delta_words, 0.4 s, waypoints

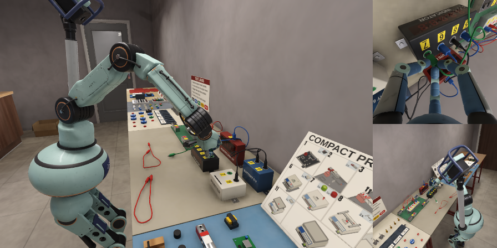R 112 395 791, 29 74 61, 30 -68 67, 10, tips 0 -19 147, 12 8 147, -5 3 143. Base. Camera 499, 0 33 94, 100 1 0

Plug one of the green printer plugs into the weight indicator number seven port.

R right 3 up 3 away 1 ccw 9 close 10t500499500i492496496m508498496 B500500500
